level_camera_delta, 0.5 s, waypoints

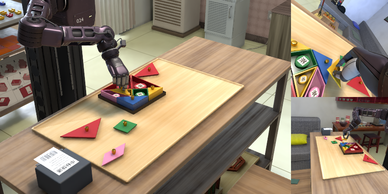R -95 739 1334, 0 100 0, 56 0 -83, 4, tips 13 27 104, 14 48 105, 5 38 52, -9 35 47, -18 35 43. Base. Camera 838, -1 51 86, 100 1 0

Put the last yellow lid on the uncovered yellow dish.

R516518569500531500496t501511496i502490496m500499501r500500500l500500500 B500500500
